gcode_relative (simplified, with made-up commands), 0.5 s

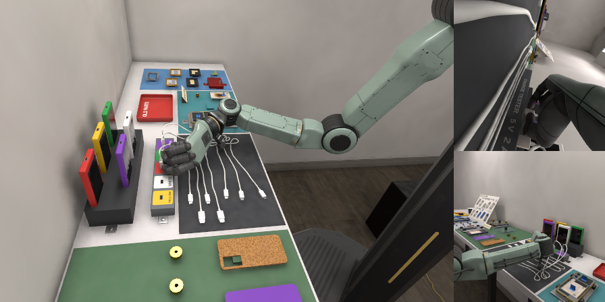R 553 482 42, 58 73 -36, -74 66 16, 1, tips 18 41 129, 25 70 132, 8 54 76, -14 51 68. Base. Camera 107 832 532, 44 -66 -61, -79 -61 9

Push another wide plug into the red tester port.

G91 G1 X0.3 Y-0.6 Z-1.4 A0.0 B0.0 C0.0 S0.0
M100 (thumb) 0.0 -0.4 1.0
M100 (index) 0.0 0.3 1.3
